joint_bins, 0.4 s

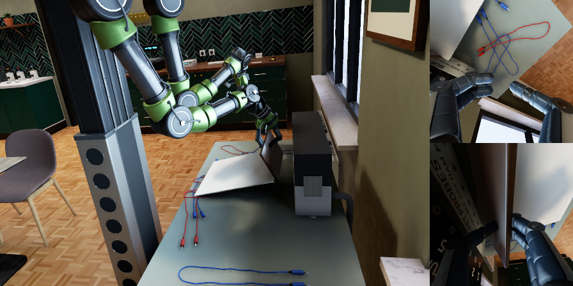R joints -54 16 79 -26 -65 -114, 424 227 184, -5 24 -97, -100 2 5, 2, tips 0 -13 139, 12 6 147, -12 7 147. L joints 46 -4 121 -34 -94 -115, 313 540 288, 15 6 -99, -47 88 -2, 24, tips 0 21 130, 12 -20 131, -12 -20 131. Torso joints 801. Base. Camera 502 -968 679, -22 91 -36, 97 19 -11

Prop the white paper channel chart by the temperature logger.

129 128 129 130 126 127 0 128 128 128 128 128 127 128 127 127 128 128 128 128 128 128 49 128 128 128 128 128 128 128 128 128 128 128 128 128
